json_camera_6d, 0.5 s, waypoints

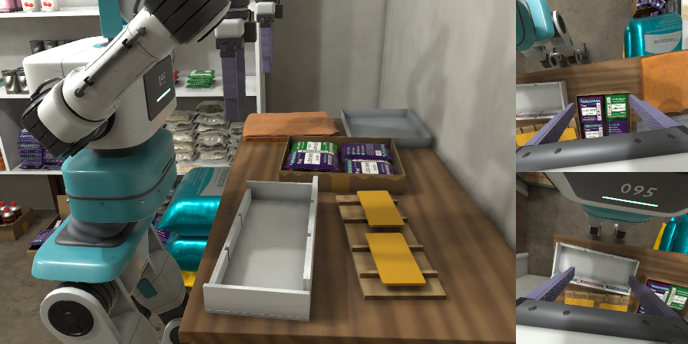R -44 -136 898, 3 91 41, 7 -41 91, 128. L 28 -309 1270, 3 91 40, 7 -41 91, 128. Base. Camera 560, -3 -91 -40
{"right": {"position": [-0.044, -0.136, 0.898], "rotation": [-0.997, -0.002, 0.078, 0.072, -0.406, 0.911], "gripper": 0.128}, "left": {"position": [0.028, -0.309, 1.270], "rotation": [-0.997, 0.000, 0.077, 0.070, -0.406, 0.911], "gripper": 0.128}, "base": [0.000, 0.000, 0.000]}

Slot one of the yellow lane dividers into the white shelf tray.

{"right": {"position": [-0.044, -0.137, 0.898], "rotation": [-0.997, -0.004, 0.077, 0.072, -0.406, 0.911], "gripper": 0.128}, "left": {"position": [0.028, -0.309, 1.270], "rotation": [-0.997, -0.002, 0.076, 0.070, -0.406, 0.911], "gripper": 0.128}, "base": [0.060, 0.001, 0.059]}
